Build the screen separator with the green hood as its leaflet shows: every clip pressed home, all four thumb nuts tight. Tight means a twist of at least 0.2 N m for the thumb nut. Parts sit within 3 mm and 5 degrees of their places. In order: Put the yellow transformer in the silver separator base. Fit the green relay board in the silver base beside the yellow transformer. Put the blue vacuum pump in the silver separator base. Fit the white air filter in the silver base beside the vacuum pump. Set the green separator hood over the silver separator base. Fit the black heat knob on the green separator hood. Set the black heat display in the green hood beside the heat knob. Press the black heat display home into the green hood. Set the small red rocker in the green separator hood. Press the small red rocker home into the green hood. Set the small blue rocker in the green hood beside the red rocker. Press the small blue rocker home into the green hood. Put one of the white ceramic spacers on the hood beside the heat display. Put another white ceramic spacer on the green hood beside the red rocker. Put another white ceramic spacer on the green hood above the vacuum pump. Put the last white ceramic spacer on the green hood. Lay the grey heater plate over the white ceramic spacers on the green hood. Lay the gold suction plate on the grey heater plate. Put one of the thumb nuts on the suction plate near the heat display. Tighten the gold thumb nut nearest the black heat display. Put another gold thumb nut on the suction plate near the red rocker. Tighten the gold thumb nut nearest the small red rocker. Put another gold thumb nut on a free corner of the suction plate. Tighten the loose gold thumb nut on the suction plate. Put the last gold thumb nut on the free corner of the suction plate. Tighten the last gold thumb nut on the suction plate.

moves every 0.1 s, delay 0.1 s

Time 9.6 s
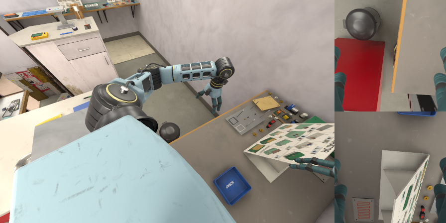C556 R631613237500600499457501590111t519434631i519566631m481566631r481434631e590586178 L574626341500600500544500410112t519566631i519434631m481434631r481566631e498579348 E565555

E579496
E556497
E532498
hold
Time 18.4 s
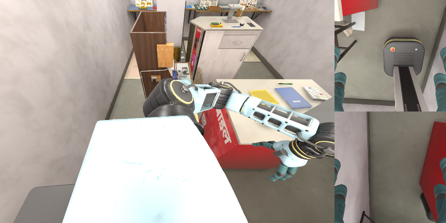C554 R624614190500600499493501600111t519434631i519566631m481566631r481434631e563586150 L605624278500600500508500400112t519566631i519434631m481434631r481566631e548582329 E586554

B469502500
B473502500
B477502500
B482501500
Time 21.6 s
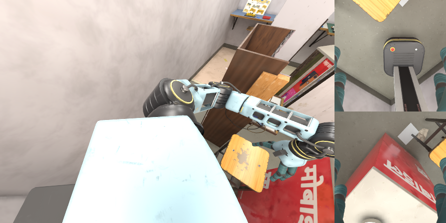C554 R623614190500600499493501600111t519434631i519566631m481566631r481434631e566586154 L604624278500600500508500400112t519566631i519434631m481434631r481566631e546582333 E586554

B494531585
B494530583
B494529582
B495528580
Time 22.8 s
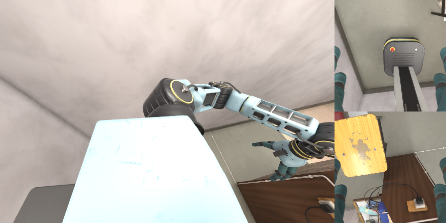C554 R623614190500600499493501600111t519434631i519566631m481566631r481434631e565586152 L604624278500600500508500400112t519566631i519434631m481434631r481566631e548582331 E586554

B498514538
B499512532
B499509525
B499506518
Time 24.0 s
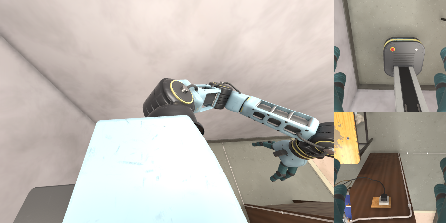C554 R624614190500600499493501600111t519434631i519566631m481566631r481434631e564586150 L604624278500600500508500400112t519566631i519434631m481434631r481566631e550582330 E586554

R503495511e508491506 L509497497
R508492522e515482511 L520494494
R511489531e519475515 L529493491
R512488536e520471518 L533494490
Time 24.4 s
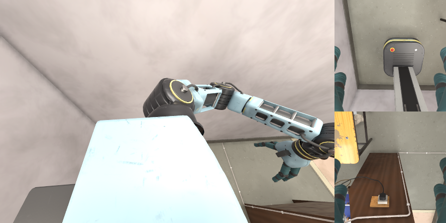C554 R625613193500600499493501600111t519434631i519566631m481566631r481434631e566584151 L607623277500600500508500400112t519566631i519434631m481434631r481566631e552581328 E586554

R512487536e520470519 L534493490
R512486536e518469521 L533492489
R511486534e516471524 L533490489
R511486534 L531490490
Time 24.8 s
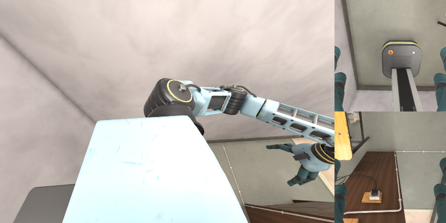C554 R629609204499600499493501600111t519434631i519566631m481566631r481434631e572574157 L618621274499600500508500400112t519566631i519434631m481434631r481566631e558578319 E586554

R511486535 L522493493
R510486534 L512496497
R506489526
hold
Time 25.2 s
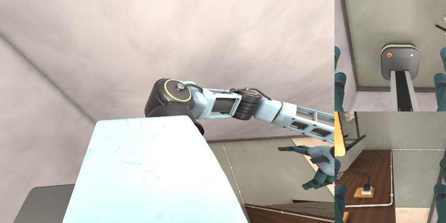C554 R633605217499600499493501600111t519434631i519566631m481566631r481434631e576566170 L627619271500600500508500400112t519566631i519434631m481434631r481566631e562574312 E586554

hold
hold
hold
R499500499
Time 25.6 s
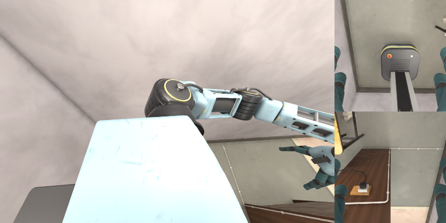C554 R634604219500600499493501600111t519434631i519566631m481566631r481434631e577566171 L627619271500600500508500400112t519566631i519434631m481434631r481566631e563574312 E586554

E494499
E476495
E448490
E416483
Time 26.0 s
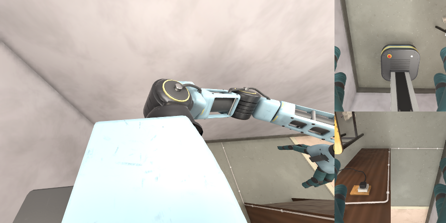C554 R634604223500600499490501600111t519434631i519566631m481566631r481434631e578566173 L626619275500600500511500401112t519566631i519434631m481434631r481566631e560574313 E584554

E386477
E363473
E348470
E341468
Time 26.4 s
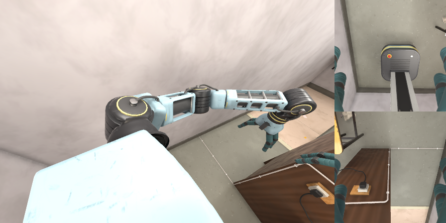C548 R622606288500600499442501582111t519434631i519566631m481566631r481434631e598568217 L589621329500600500559500419112t519566631i519434631m481434631r481566631e513576330 E555548

E344469
E355471
E375475
E402480
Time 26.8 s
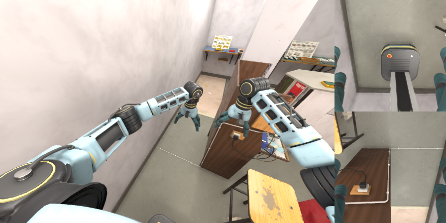C541 R561608349501600499404501529111t519434631i519566631m481566631r481434631e586570278 L510623361500600500596500472112t519566631i519434631m481434631r481566631e449578315 E517541

E436487
hold
hold
hold
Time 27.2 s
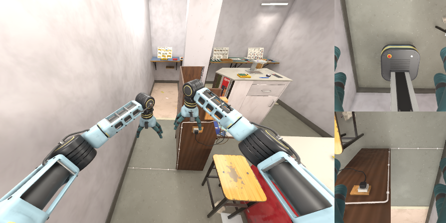C538 R526609360501600500400501501111t519434631i519566631m481566631r481434631e569571299 L473624358500600500600500500112t519566631i519434631m481434631r481566631e428579297 E501537

hold
hold
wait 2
Le506505500
Le513515497
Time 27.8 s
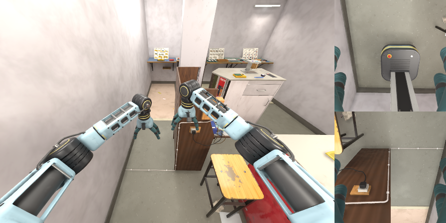C538 R525609361501600500400501500111t519434631i519566631m481566631r481434631e569571300 L472624357500600500600500501112t519566631i519434631m481434631r481566631e427580296 E500537

Le520523495
Le525526493
Le528525492
L500500498e531523491
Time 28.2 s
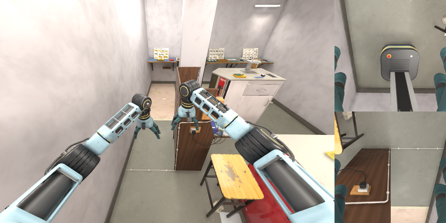C538 R525609361501600500400501500111t519434631i519566631m481566631r481434631e569571300 L472624357501600500600499501112t519566631i519434631m481434631r481566631e432586295 E500537

Le533520491
L500501498
Le517507496
hold
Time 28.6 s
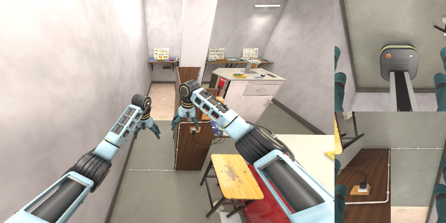C538 R525609361501600500400501500111t519434631i519566631m481566631r481434631e569571300 L472625357501600500600499501112t519566631i519434631m481434631r481566631e442593291 E500537

hold
hold
hold
hold
B502503500
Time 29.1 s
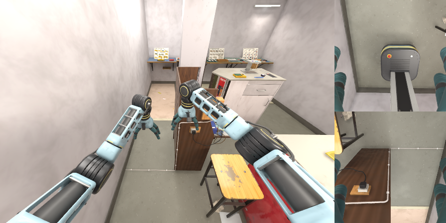C538 R525609361501600500400501500111t519434631i519566631m481566631r481434631e569571300 L472625357500600500600500501112t519566631i519434631m481434631r481566631e443594291 E500537

B507509500
B514518499
B522526499
B528534499
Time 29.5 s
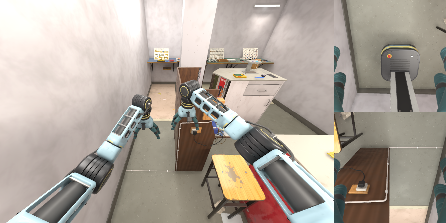C537 R524609361500600500400500500111t519434631i519566631m481566631r481434631e566571302 L472624358499600501600501501112t519566631i519434631m481434631r481566631e441594293 E500537

B533541499
B537546498
B540549498
B541551498
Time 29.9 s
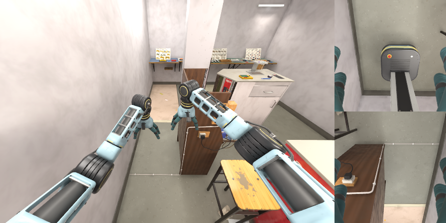C538 R525609361501600500400501500111t519434631i519566631m481566631r481434631e566571302 L472625358500600500600500501112t519566631i519434631m481434631r481566631e440594293 E500537

B541551498
B540550498
B537547498
B533542498
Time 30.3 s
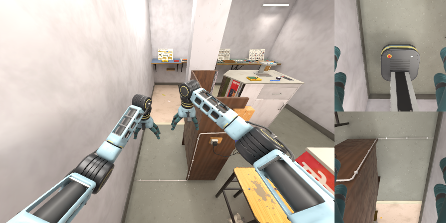C538 R525609360501600500400501500111t519434631i519566631m481566631r481434631e567571301 L473625357500600500600500501112t519566631i519434631m481434631r481566631e441594293 E500537

B529535499
B523528499
B516520499
B509511500
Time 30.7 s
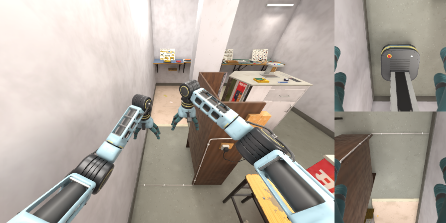C538 R525609360501600500400501500111t519434631i519566631m481566631r481434631e570571299 L473625357500600500600500501112t519566631i519434631m481434631r481566631e443594290 E500537

B504504500
B504500500
B508499500
B513500500
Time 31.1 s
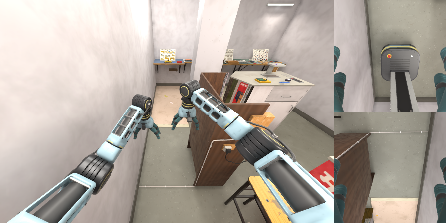C537 R525609361501600500400501500111t519434631i519566631m481566631r481434631e569571301 L473624357500600501600500501112t519566631i519434631m481434631r481566631e443594293 E500537

B518500500
B523500500
B527500500
B531500500
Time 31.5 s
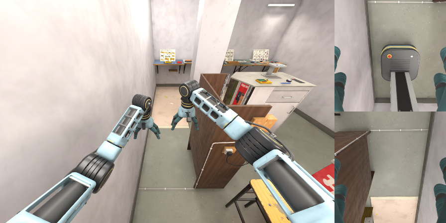C537 R525609361501600500400501500111t519434631i519566631m481566631r481434631e569571302 L473625358500600500600500501112t519566631i519434631m481434631r481566631e443593293 E500537

B535500500
B538500500
B541500500
B544500500
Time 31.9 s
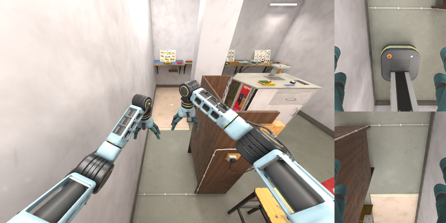C537 R525609361501600500400501500111t519434631i519566631m481566631r481434631e568571301 L472625358500600500600500501112t519566631i519434631m481434631r481566631e443594292 E500537

B547500500
B549500500
B550500500
L500499498 B551500500
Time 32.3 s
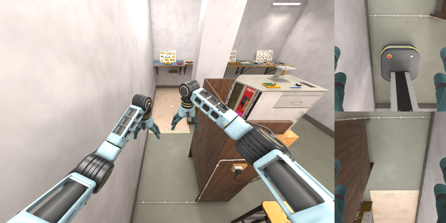C537 R525609361501600500400501500111t519434631i519566631m481566631r481434631e569571303 L472625358500600500600500501112t519566631i519434631m481434631r481566631e443594294 E500537

B552500500
B553500500
B553500500
B552500500
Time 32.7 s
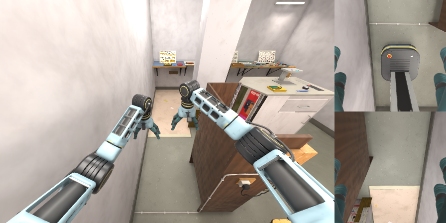C537 R525609361501600500400501500111t519434631i519566631m481566631r481434631e569571303 L472625357500600500600500501112t519566631i519434631m481434631r481566631e443594294 E500537

B551500500
B549500500
B547500500
B545500500
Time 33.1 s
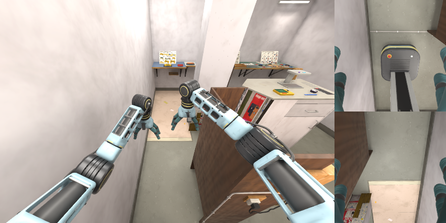C538 R525609360501600500400501500111t519434631i519566631m481566631r481434631e569571302 L472625357500600500600500501112t519566631i519434631m481434631r481566631e443594293 E500537

B543500500
B540500500
B536500500
B532500500
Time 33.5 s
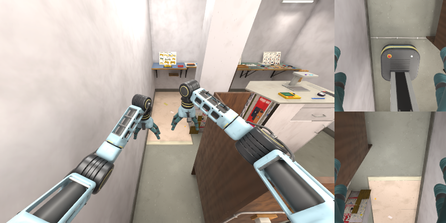C538 R525609360501600500400501500111t519434631i519566631m481566631r481434631e569571301 L472625357500600500600500501112t519566631i519434631m481434631r481566631e443594292 E500537

B528500500
B524500500
B520500500
B516500500
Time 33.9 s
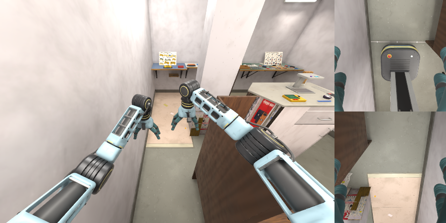C538 R525609360501600500400501500111t519434631i519566631m481566631r481434631e569571299 L472625357500600500600500501112t519566631i519434631m481434631r481566631e443594290 E500537

R500499498 B511500500
B506500500
hold
hold
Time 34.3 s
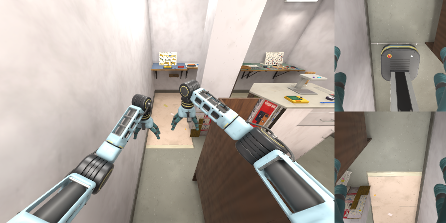C538 R525609360501600499400501500111t519434631i519566631m481566631r481434631e569571299 L472625357500600500600500501112t519566631i519434631m481434631r481566631e443594290 E500537

hold
hold
hold
hold
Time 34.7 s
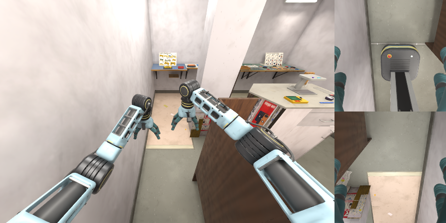C537 R525609361501600500400501500111t519434631i519566631m481566631r481434631e569571300 L472624357500600500600500501112t519566631i519434631m481434631r481566631e443594291 E500537

B501500500
B503500500
B506500500
B508500500
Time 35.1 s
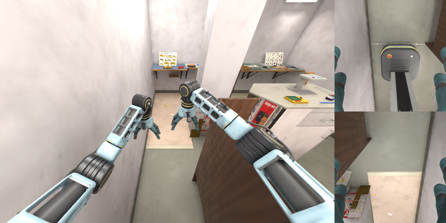C537 R525609361501600500400501500111t519434631i519566631m481566631r481434631e569571301 L472624358500600500600500501112t519566631i519434631m481434631r481566631e443594292 E500537

B511500500
B514500500
B516500500
B520500500
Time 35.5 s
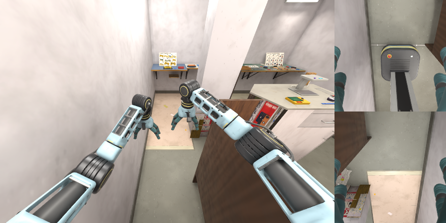C537 R525609361501600500400501500111t519434631i519566631m481566631r481434631e568571302 L472625358500600500600500501112t519566631i519434631m481434631r481566631e443593293 E500537

B524500500
B528500500
B529500500
B528500501
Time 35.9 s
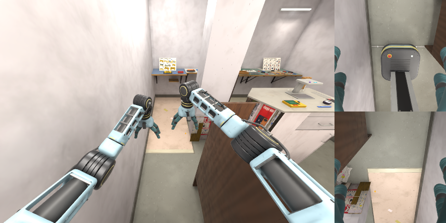C535 R523607370500600504400500497111t519434631i519566631m481566631r481434631e562571320 L473621368501600505600499500112t519566631i519434631m481434631r481566631e445591313 E500537

R512519529 L494526518 B527500501
R514508509 L495515499 B528500500
B530500500
R500482467 L501483468 B531500500
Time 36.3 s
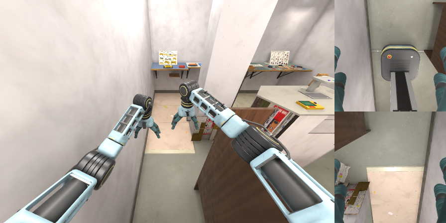C539 R525612360501600497400501501111t519434631i519566631m481566631r481434631e568570294 L473627356500600498600500501112t519566631i519434631m481434631r481566631e443593285 E500537

R500490477 L498491479 B533500500
B538500500
B542500501
B544500501
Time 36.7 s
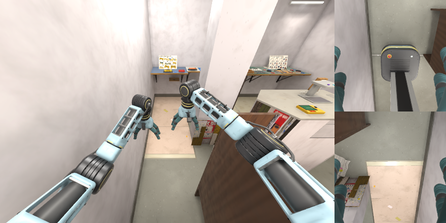C537 R525609362501600500400501501111t519434631i519566631m481566631r481434631e568572306 L472624359500600501600500501112t519566631i519434631m481434631r481566631e443594298 E500537

B546500500
B546500500
R500495491 B547500501
B548500501
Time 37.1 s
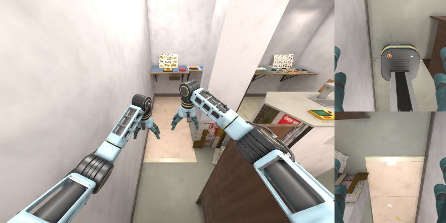C538 R525609360501600499400501500111t519434631i519566631m481566631r481434631e569571298 L472625357500600500600500501112t519566631i519434631m481434631r481566631e443594289 E500537

B550500500
B551500500
B557500501
B560500501
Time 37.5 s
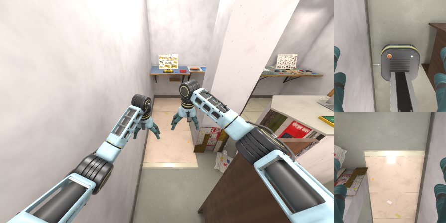C538 R525610358501600499400501501111t519434631i519566631m481566631r481434631e570572293 L472626354500600499600500501112t519566631i519434631m481434631r481566631e442595284 E500537

B553500500
R495490484 L502490488 B549500499
R498504504 L500504506 B550501500
R499511518 B553500501
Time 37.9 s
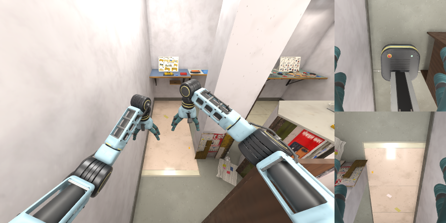C537 R525607361501600502400501500111t519434631i519566631m481566631r481434631e569572308 L472622358500600502600500501112t519566631i519434631m481434631r481566631e442595299 E500537

L499508516 B556500501
R501501505 B557500501
B556500500
B555500500
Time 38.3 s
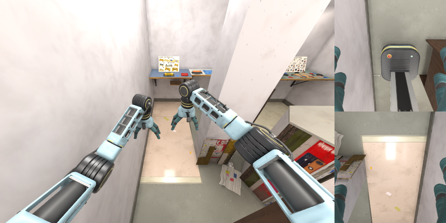C538 R525610360501600499400501500111t519434631i519566631m481566631r481434631e569571300 L473625356500600500600500501112t519566631i519434631m481434631r481566631e443594291 E500537

B555500500
B555500501
B555500501
B555500501
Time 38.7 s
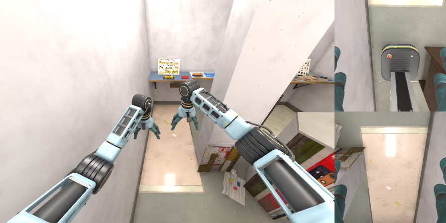C537 R525609361501600500400501500111t519434631i519566631m481566631r481434631e568571304 L472624358500600500600500501112t519566631i519434631m481434631r481566631e443594295 E500537

B555500500
B554500500
B553500500
B552500501
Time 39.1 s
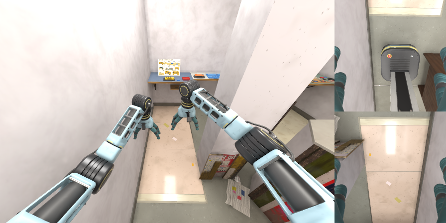C538 R525609360501600500400501500111t519434631i519566631m481566631r481434631e569571299 L472625357500600500600500501112t519566631i519434631m481434631r481566631e443594290 E500537

B551500501
R500500499 B550500500
B549500500
B548500500
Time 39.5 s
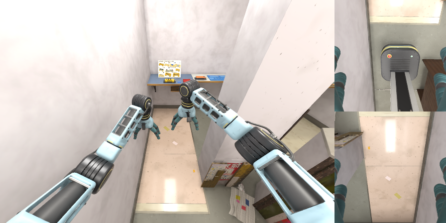C538 R525609361501600500400501500111t519434631i519566631m481566631r481434631e569571302 L472625357500600500600500501112t519566631i519434631m481434631r481566631e443594293 E500537

B546500501
B545500501
B543500500
B542500500
